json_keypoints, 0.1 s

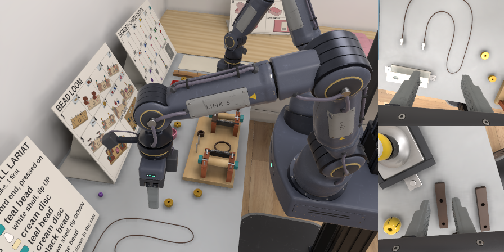R 350 -373 39, 0 0 -100, -94 35 0, 31. L 462 398 231, 0 -1 -100, 11 -99 1, 59. Base. Camera 324 891 813, 11 -78 -62, -98 -18 4
{"right": {"points": [350.1, -373.4, 159.1, 374.3, -382.6, 39.1, 326.1, -364.4, 39.1]}, "left": {"points": [461.8, 398.9, 351.0, 466.3, 358.7, 231.2, 457.7, 437.7, 230.8]}, "base": [0.0, 0.0, 0.000]}

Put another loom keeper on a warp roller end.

{"right": {"points": [350.4, -372.3, 148.2, 374.6, -381.5, 28.2, 326.4, -363.3, 28.2]}, "left": {"points": [461.8, 398.9, 351.0, 466.3, 358.7, 231.2, 457.7, 437.6, 230.7]}, "base": [0.1, 0.1, 0.000]}
